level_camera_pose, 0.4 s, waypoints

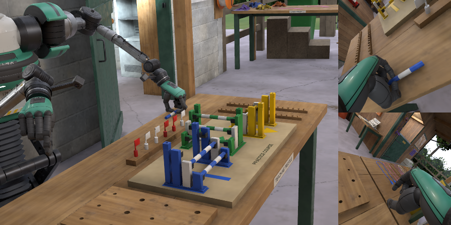R -303 373 969, 9 91 -41, 18 -42 -89, 12, tips 15 28 124, 15 66 125, 6 43 74, -10 40 66, -21 39 60. L -5 550 1737, 0 100 -1, -89 0 45, 1, tips 18 -35 105, 19 -58 106, 6 -43 68, -10 -40 60, -21 -40 55. Base. Camera 1345, -2 30 95, 100 6 0
R424593492509591459518458411012t500500500i500500500m500500500r500500500l500500500 L499638684500600499411500545001t500500500i500500500m500500500r500500500l500500500 B500500500

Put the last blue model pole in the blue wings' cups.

L499633684500600499411500545000t501496499i501505499m500500496r500499497l500499497
